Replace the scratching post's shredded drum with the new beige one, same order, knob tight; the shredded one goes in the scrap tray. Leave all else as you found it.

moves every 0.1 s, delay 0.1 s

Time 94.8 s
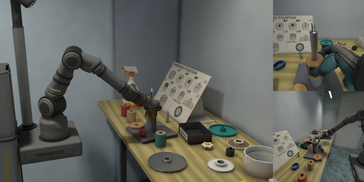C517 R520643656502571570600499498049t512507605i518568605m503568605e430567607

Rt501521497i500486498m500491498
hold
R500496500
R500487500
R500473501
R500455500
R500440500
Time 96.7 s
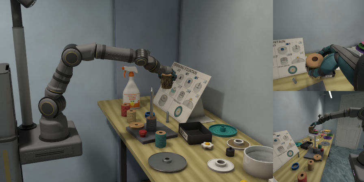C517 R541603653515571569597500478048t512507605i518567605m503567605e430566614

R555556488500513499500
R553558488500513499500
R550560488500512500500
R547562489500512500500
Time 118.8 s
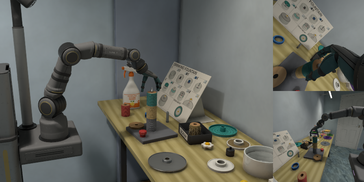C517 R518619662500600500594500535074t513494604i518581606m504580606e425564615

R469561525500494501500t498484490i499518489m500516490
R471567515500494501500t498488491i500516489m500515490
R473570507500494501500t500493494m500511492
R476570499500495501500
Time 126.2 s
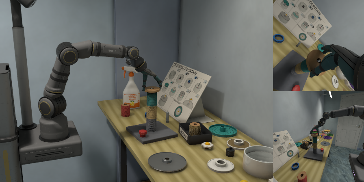C517 R516616658498600499594502533081t506506606i519605596m503596604e423563613

hold
hold
hold
R501500500t502510501m500489502
R501499499t501503501m500496501
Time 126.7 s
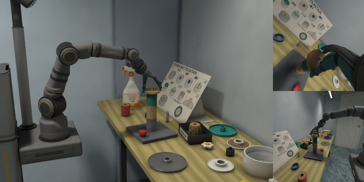C517 R516619658498600499594502533081t506506606i519605596m503596604e423563613

Rt500499500m500501500
R501498500t499499500i500502499m500501499
R503492501t499499500i500503498m500502499
R505484500t499498499i500503497m500502498
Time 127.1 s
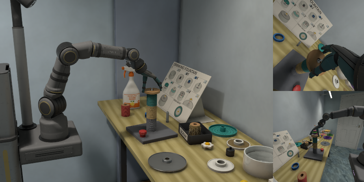C517 R516618658498600499594503533081t506504606i519606595m503598604e423563613

R509476494500501500500t500493498i500503497m500504497
R512475485500502500500t503479492i499505494m501507493
R512490471500503500500t504475490i499507493e502501491
R510510458500504499500t504480491i499504495e496499488
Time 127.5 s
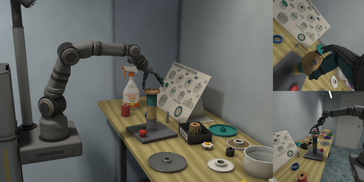C517 R518614658498600499594502533081t506500605i519607595m503601601e424564613

R504530451500504499500t504489494i500500498m500501498
R499543451500505499500t507494496i500497500
R493552458500505499500t500498498i500496502
R488559467500505499500t500499499i500496502
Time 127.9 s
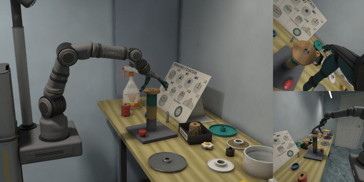C517 R520618644499600499596502529081t513475595i518608592m503605596e423563610

R482562478500505499500
R478564488500505499500
R476560497
R476554503501504500500
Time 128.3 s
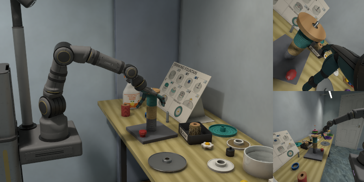C517 R516637635500600499597500523081t513474594i518605594m503605595e420563609

R479543506
R484532506
R491519505500501500500
R496510503
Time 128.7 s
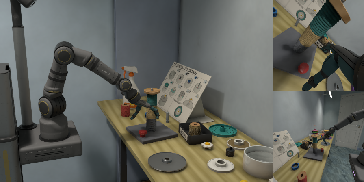C517 R509652637500600500598500520081t513474594i518604594m503605595e420563611

hold
hold
hold
hold
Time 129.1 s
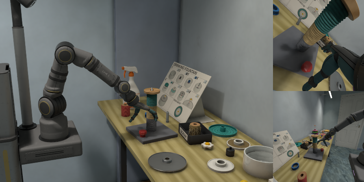C517 R508654637500600500598500519081t513474594i518604594m503605595e421563612

R500507499t500504503i500495504m500495504
R500514499t500510507i500489508m500489508
R500525499t500511507i500488508m500488508
R500532499i500486507m500487506
R500532500t500507503i500485504m500487503
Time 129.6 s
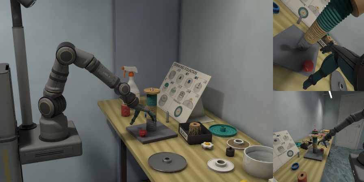C517 R508657637500600500598500519081t513482600i518596601m503596602e423563612

R500527500t500510503i500488502m500488501
R500517500t500514503i500492501m500489501
Ri500494500m500488500
Rt500505500i500494500m500495500
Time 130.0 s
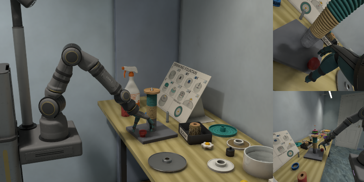C517 R508666637500600500598500520075t512494604i518580605m503581605e428565616

R501500499t500503500i500495500m500495500
Rt500504500i500496500
Rt500505500
hold
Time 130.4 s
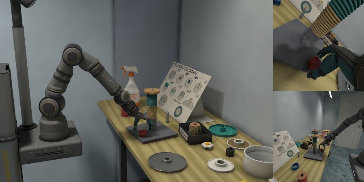C517 R508667637500600500598500519061t513501605i518574605m503573605e428565617

Rt501500500i500499500
Rt500504500i500496500m500498499
Rt500502500i500499500m500499500
Rt500504500i500498500m500499500
Rt500501500i500502500m500501500
Rt500502500i500497500m500497500
Rt500507500i500491500m500492500
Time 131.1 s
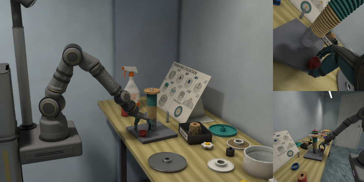C517 R508667637500600500598500519052t513507605i518571605m503572605e428565617

Rt500511500i500488500m500488500
Rt500511500i500488500m500488500
Rt500511500i500495500m500495500
Rt500500499i500499500m500500499
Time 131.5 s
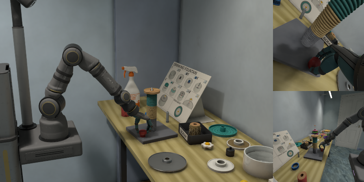C517 R508667637500600500598500519034t513514605i518560606m503560606e428565617

Rt500508498i500495499m500498499
Rt501515496i499489497m500495498
Rt502521495i499486496m500493498
hold
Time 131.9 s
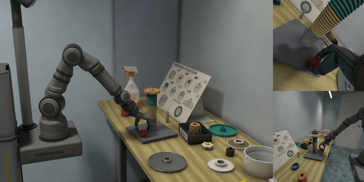C517 R508667637500600500598500519032t513516604i518560605m503560605e428565617

Rt502520495i500486496m500493498
hold
hold
R500491500
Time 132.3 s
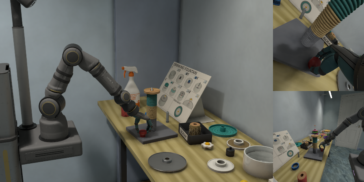C517 R508667637500600500598500519031t513516604i518560605m503560605e428565617

R500481500500499500500
R500466499500496500500
R501454498500492500500
R501443497500488500500
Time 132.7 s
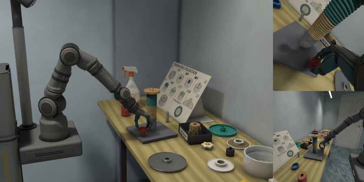C517 R508661637500600500598500521031t513516604i518560605m503560605e426564614

R501435497500486500500
R502430497500485500500
R502428497500484500500
R504427499501484500500
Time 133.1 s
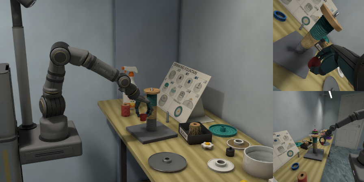C517 R508645636500600499595500532031t513516604i518560605m503560605e417562606

R505427501501483500500
R507428507501482500500
R510430513500480500500
R514439523500478500500
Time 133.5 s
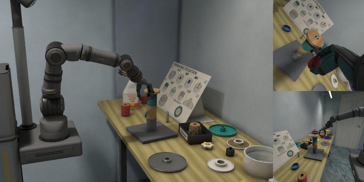C517 R510619637501600500586500551031t513516604i518560605m503560605e413562603

R517451532500476501500
R520469541500476501500
R521486546500478501500
R519499543500482500500
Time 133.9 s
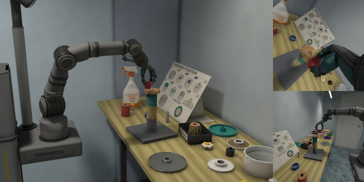C517 R515604646500600500571500570031t513516604i518560605m503560605e423566599

R515505536500487500500
R510506523
R505504512500496500500
hold
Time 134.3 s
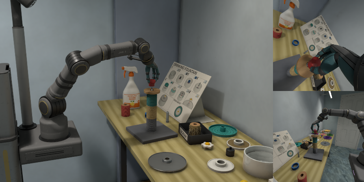C517 R519605657500600500561501579031t513516604i518560605m503560605e436572601

hold
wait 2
R501501500
R501503501
R501505501
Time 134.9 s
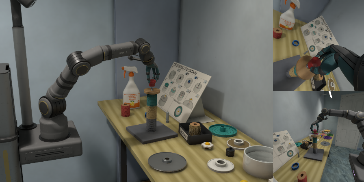C517 R519606658500600500560500580031t513516604i518560605m503560605e437572601

R500506500
R500506500
R500506499
R500506500
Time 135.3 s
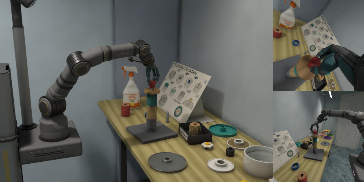C517 R520607658500600500560500580031t513516604i518560605m503560605e437572601

R500507500
R500507500
R500507500
hold
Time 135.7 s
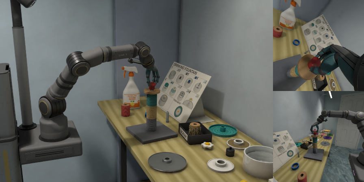C517 R519610658500600500560500580031t513516604i519559605m503560605e437572601

hold
R501503500
R501503500500500500500
hold
R501500500
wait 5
R501501500500508500500
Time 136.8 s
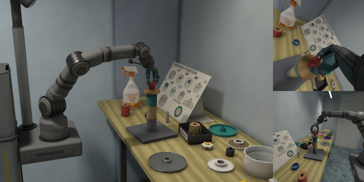C517 R519610658500600500560500580031t513515604i519559605m503559604e437572601

R501501500500518500500
R501501500500536500500
R501501500500553500500
R501501500500565500500
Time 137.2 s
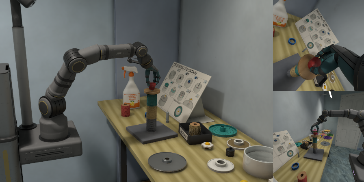C517 R520610658500600500571500571031t513515604i519559605m503559604e433570603

R501501499500571500500
R501501499500573499500
R501501499500574499500
R501501499500575499500i498486496m502493498
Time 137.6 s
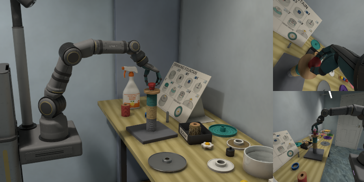C517 R520610658498600500600502509031t512516604i519559605m503560604e426564615

R501501499499574499500
R501501499499567499500
R500501499498556499500
R500499499499538499500
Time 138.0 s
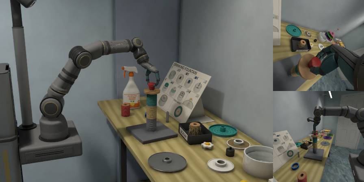C517 R520610657499600501573501431032t512515604i518559605m504560604e435570625

R500498500
R500497500
hold
hold
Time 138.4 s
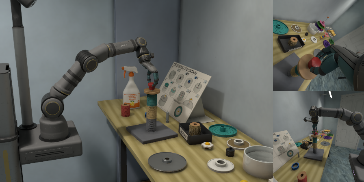C517 R520610657500600500553500416032t512516604i518559605m504560605e441576632

hold
R500499500
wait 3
R500499500500492500500t503518496i499488497m500494499
R500498500500482500500t501508499i500495499m500498500
R500498499500465500500t500499500i500501500m500501500
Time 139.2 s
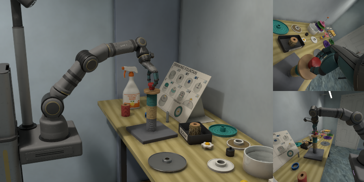C517 R520610657500600500556500417032t512516604i517559605m504560605e441576632

R500499499500450500500i500501500
R499499499500439500500t500498500i500502500m500502500
R498500499500434500500t500498500i500502500m500502500
R499501499500433500500t499496500i500505500m500505500
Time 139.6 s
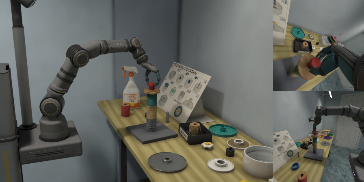C517 R520610658500600500585500447036t513513604i518561605m504561605e432568624

R499501499500432500500t500496500i500506500m500506500
R500501499500432499500t500498500i500505500m500505500e494498471
R501500499500432499500
R502500499501432499500
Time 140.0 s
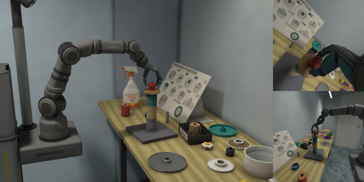C517 R519610658499600499597502524046t512510604i518568605m504568605e424564616

R502499499501432499500i500501500
R501499499502431500500
R500499498502431500500
R500500498501431501500
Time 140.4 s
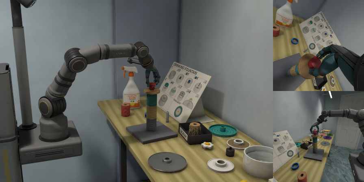C517 R519610658500600498557501582047t512510604i518569605m504568605e434569605

R500501499501435500500
R500503499501452500500
R500503499500471501500
R499502499500488501500
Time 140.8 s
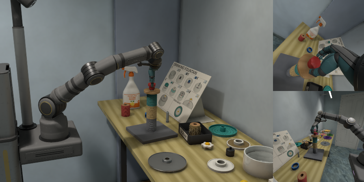C517 R520610657501600500501500600047t512510604i518569605m504568605e451584606

hold
hold
hold
R500501499t500503500i500497500m500497500
R500501499500501500500t500509500i500492500m500492500
